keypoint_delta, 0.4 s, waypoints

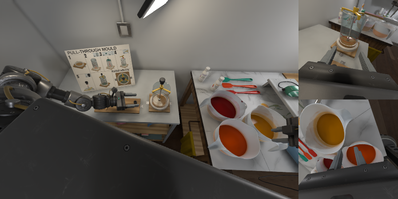R 579 508 113, 9 99 13, -33 15 -93, 36. L -86 593 352, 92 31 24, 25 0 -97, 70. Base. Head 21 59. Camera 708, 0 86 51, 100 0 0

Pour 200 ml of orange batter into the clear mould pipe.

R459496512481505494515498487 L500500500500500500500500500 B500500500 E500499
